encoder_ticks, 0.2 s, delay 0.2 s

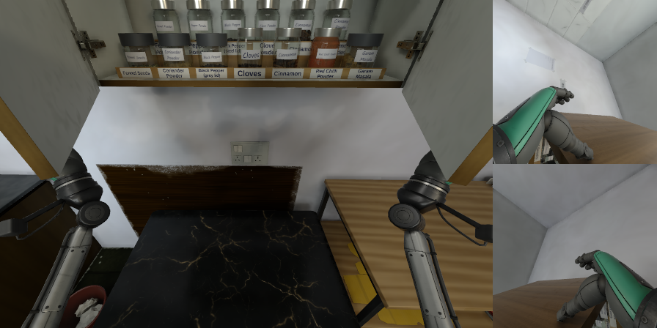R joints -2 12 12 119 61 38 75, 412 -402 1412, 33 10 94, 32 -95 -1, 96, tips 15 -10 124, 21 105 124, 3 104 125, -13 105 122, -28 101 104. L joints -2 19 6 117 68 43 72, 427 392 1410, 33 -12 94, -37 -93 1, 96, tips 15 13 122, 21 -108 123, 4 -109 124, -12 -108 121, -28 -104 102. Torso joints 455. Base. Head 0 36. Camera 88 1 1530, 81 0 -58, 0 -100 0
2023,2185,2180,3400,2739,2481,2901,96,15,-10,124,21,105,124,3,104,125,-13,105,122,-28,101,104,2030,2265,2121,3381,2820,2537,2869,96,15,13,122,21,-108,123,4,-109,124,-12,-108,121,-28,-104,102,455,0,0,2048,2047,2452

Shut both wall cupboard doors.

2172,2183,1974,3269,2754,2629,2753,96,14,-11,124,21,104,124,4,104,125,-13,104,122,-28,103,103,2189,2182,1953,3248,2756,2626,2766,96,14,16,121,21,-109,123,4,-109,125,-12,-108,121,-28,-106,101,455,0,0,2048,2048,2452
